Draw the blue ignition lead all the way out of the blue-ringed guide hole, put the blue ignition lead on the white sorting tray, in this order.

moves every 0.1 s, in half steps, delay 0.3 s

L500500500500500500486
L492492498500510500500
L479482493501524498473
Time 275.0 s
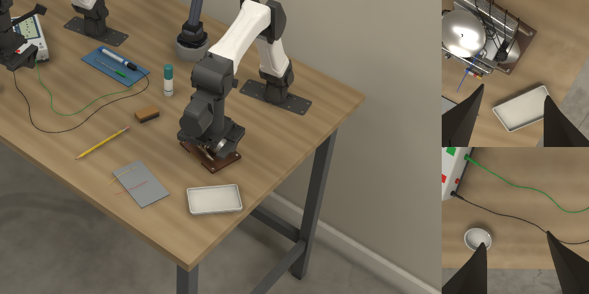C544 R382809635501600501589499454075 L513811566500600501589501454075

L458474493501538498500
L437476502499546497485
L431488522499548497500
L434504537498548499500
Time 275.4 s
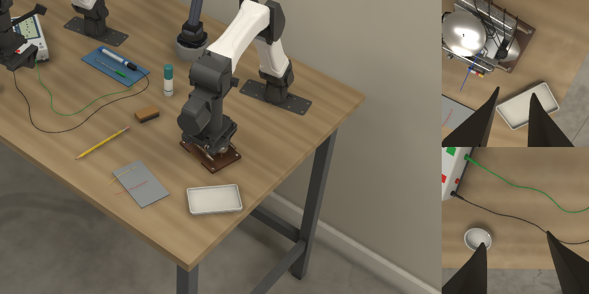C544 R382809634501600501589499454075 L511809566500600501585501448037

L448516540498544499500
L463526534498540499500
L481520526498530499500
L490506515
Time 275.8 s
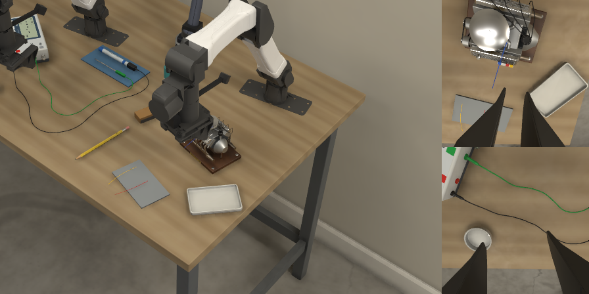C544 R382809634501600501589499454075 L499807570499600499568500427024

hold
hold
L502492501497502501497
L501506503497496501500
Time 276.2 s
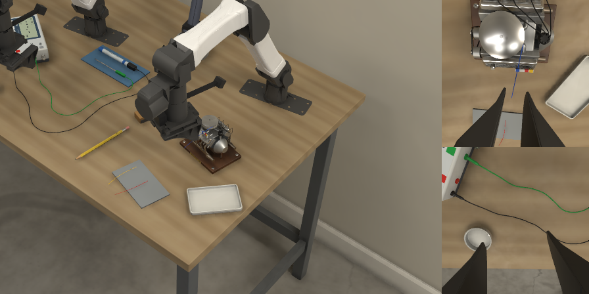C544 R382809634501600501589499454075 L495812574500600501556500417024

L498518504496490500496
L497526505496490500500
L498524504497492501496
L499516502
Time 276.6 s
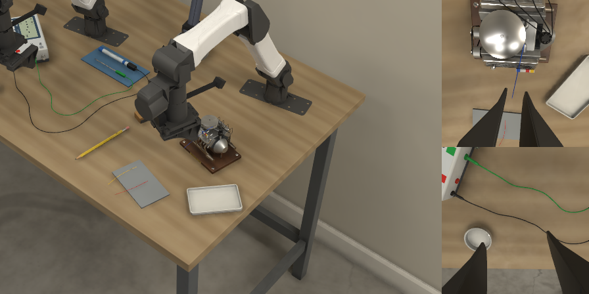C544 R382809634501600501589499454075 L495813574500600501557500418017

L499506502
L499500502497498501500
hold
hold
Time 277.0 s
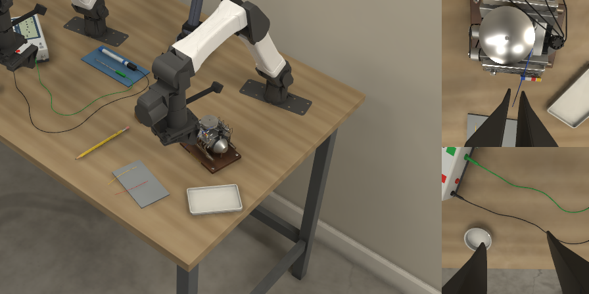C544 R382809634501600501589499454075 L495817574500600500560500420013

L500496500497500501487
hold
hold
hold
hold
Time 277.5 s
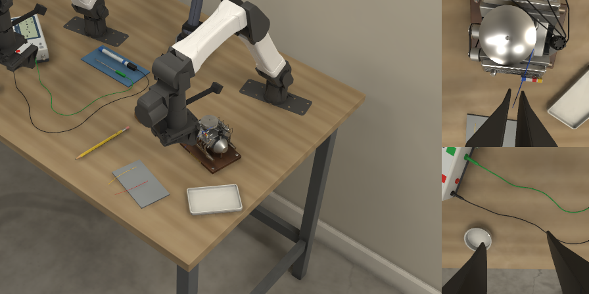C544 R382809634501600501589499454075 L495818574501600500561500421002

hold
L492502498498500499500
L481508492501500498500
L469512485
L462514477
L459516475
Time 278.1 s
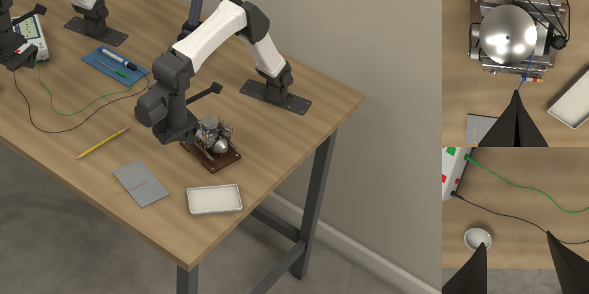C544 R382809634501600501589499454075 L494818575501600500561500421000

L458516477
L461516479
L467514482
L477510488
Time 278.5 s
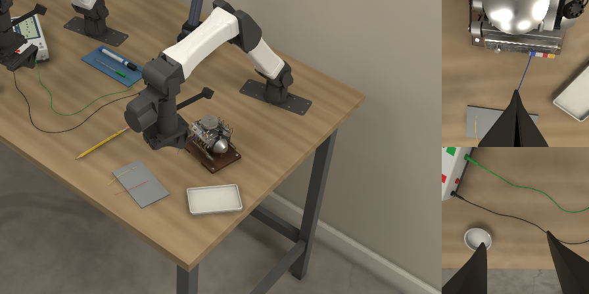C544 R382809634501600501589499454075 L488820571500600500561500421000

hold
hold
hold
L508502481495506509500
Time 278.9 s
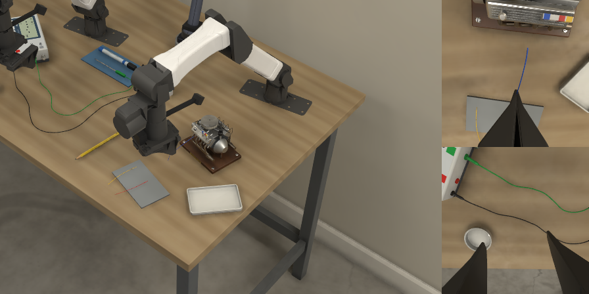C544 R382809634501600501589499454075 L483821568500600500561500421000

L520498459489514517500
L538498443484522525500
L556496430482522529500
L565496426481524531500
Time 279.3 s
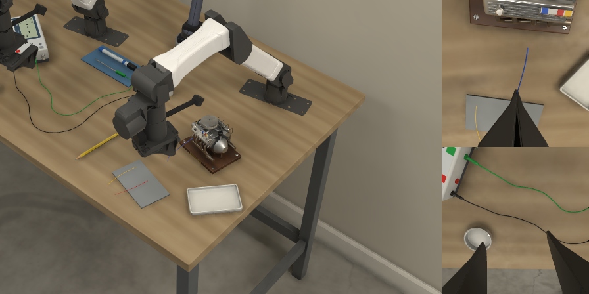C544 R382809634501600501589499454075 L484822566498600498559500419000

L567502427481524531500
L567514432480524528500
L564524437480524528500
L550528450484522525500
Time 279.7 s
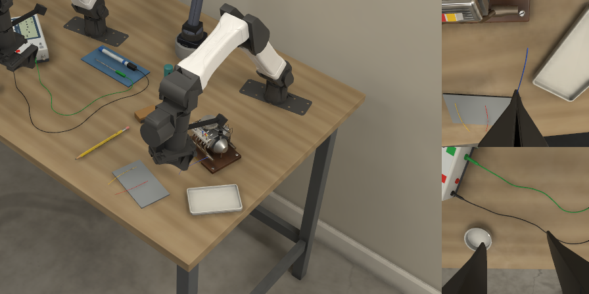C544 R382809634501600501589499454075 L493823554482598491548500412000

L535524465485518524500
L521512478489512517500
hold
hold
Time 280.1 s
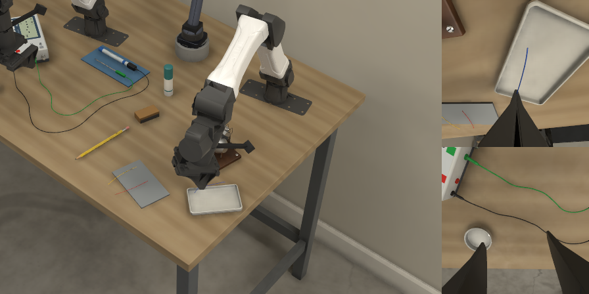C544 R382809635501600501589499454075 L503828544466593485536498407000

L499490497
L498494499
L499506502499502502500
L499520506502502501500
L500522504
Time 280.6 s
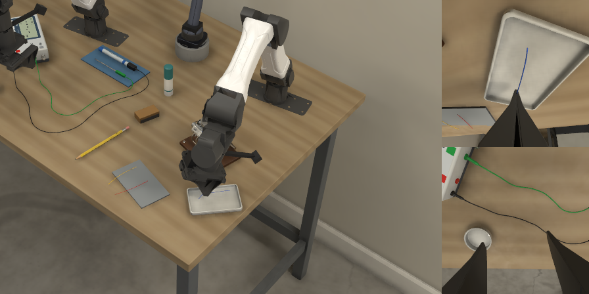C544 R382809635501600501589499454075 L505830542462591484533497406000

L501520503
hold
L498514504
hold
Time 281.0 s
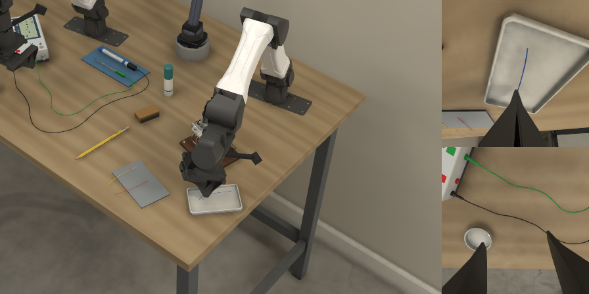C544 R382809634501600501589499454075 L505832542462591484533497406000

hold
L501504503502500501510
L500498500500500500500
L498492499499500502500
L497482496499502502504
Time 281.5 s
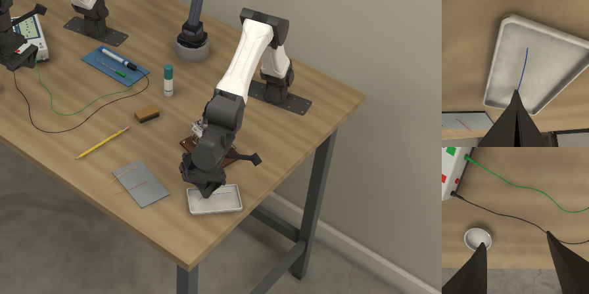C544 R382809634501600501589499454075 L505832542462591483533497406000

L496456498498502504500
L496426495496500503531
L496396495
L498380495496500503539
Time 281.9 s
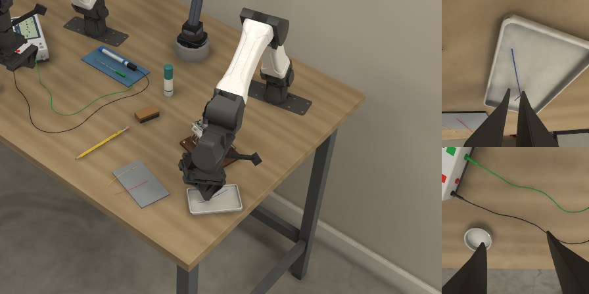C544 R382809634501600501589499454075 L505832543462591484532497405014

L499390497
L498410499499500502500
L497440501
hold
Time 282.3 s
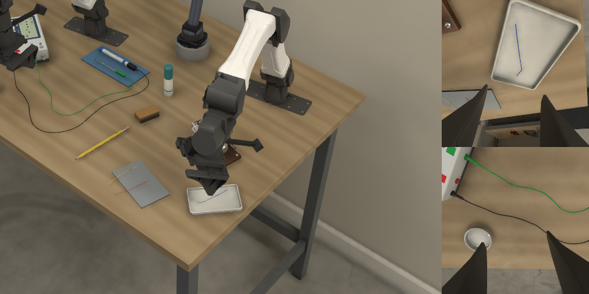C544 R382809634501600501589499454075 L505818542462591484533497405075

L498482499499500502500
hold
hold
hold
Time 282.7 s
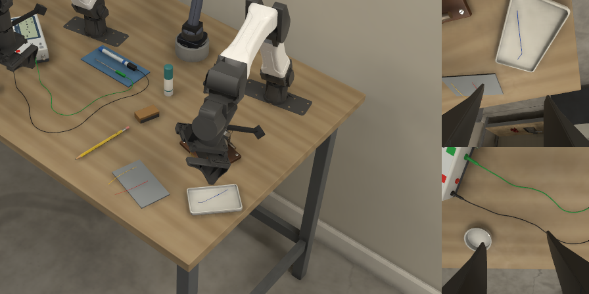C544 R382809634501600501589499454075 L505810542462591484532497405075

hold
hold
hold
hold
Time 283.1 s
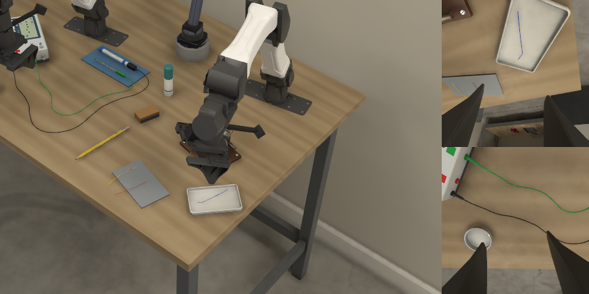C544 R382809634501600501589499454075 L505810542462591484532497405075

hold
hold
hold
hold
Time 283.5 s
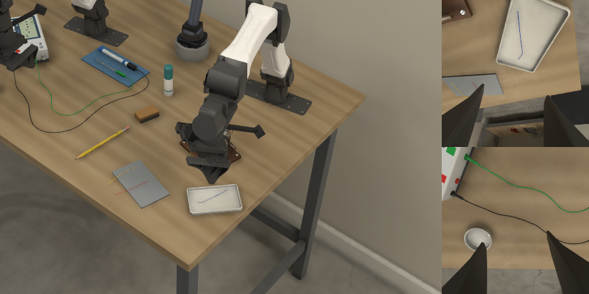C544 R382809634501600501589499454075 L505810542462591484532497405075

done
